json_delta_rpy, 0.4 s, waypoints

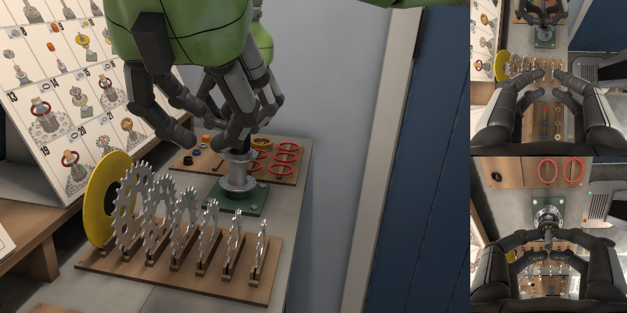R 516 -54 114, 0 0 -100, -100 0 0, 15, tips 18 -15 132, 18 16 132, -18 8 128, -18 -9 129. L 497 129 190, 0 -53 -85, -100 0 0, 12, tips 18 14 147, 18 -14 146, -18 -14 146, -18 14 146. Base. Camera 397 435 300, 22 -89 -41, -97 -24 2

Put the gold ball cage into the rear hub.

{"right": {"position": {"x": 0.0, "y": 0.3, "z": 1.7}, "rotation": {"roll": 0.0, "pitch": -0.1, "yaw": 0.0}, "grip": 0.17, "thumb": {"thumb_x": 0.0, "thumb_y": -4.5, "thumb_z": -0.1}, "index": {"index_x": 0.0, "index_y": 4.6, "index_z": 0.0}, "middle": {"middle_x": 0.0, "middle_y": 6.3, "middle_z": 0.5}, "ring": {"ring_x": 0.0, "ring_y": -5.8, "ring_z": 0.5}}, "left": {"position": {"x": 0.2, "y": 0.3, "z": -0.2}, "thumb": {"thumb_x": 0.0, "thumb_y": -0.1, "thumb_z": 0.0}, "index": {"index_x": 0.0, "index_y": -0.2, "index_z": 0.1}, "middle": {"middle_x": 0.0, "middle_y": -0.2, "middle_z": 0.1}, "ring": {"ring_x": 0.0, "ring_y": 0.2, "ring_z": 0.1}}, "base": {"forward": 0.0, "left": 0.2, "turn_left": 0.0}}
